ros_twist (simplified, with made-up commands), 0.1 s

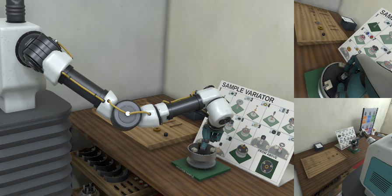R 525 -436 86, -11 18 -98, 76 65 3, 21, tips 17 22 106, 17 72 108, 6 44 73, -10 42 62, -22 39 58. Base. Camera -521 -1460 761, 57 76 -32, 81 -59 4

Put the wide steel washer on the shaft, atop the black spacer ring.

twist: {linear: {x: 0.000, y: 0.000, z: 0.000}, angular: {x: 0.00, y: 0.00, z: 0.00}}
gripper: {position: 0.019}
thumb: {thumb_x: 0.000, thumb_y: 0.000, thumb_z: 0.000}
index: {index_x: 0.000, index_y: 0.000, index_z: 0.000}
middle: {middle_x: 0.000, middle_y: 0.000, middle_z: 0.000}
ring: {ring_x: 0.000, ring_y: -0.010, ring_z: 0.006}
little: {little_x: 0.000, little_y: 0.000, little_z: 0.000}
cmd_vel: {linear: {x: 0.000, y: 0.000}, angular: {z: 0.00}}
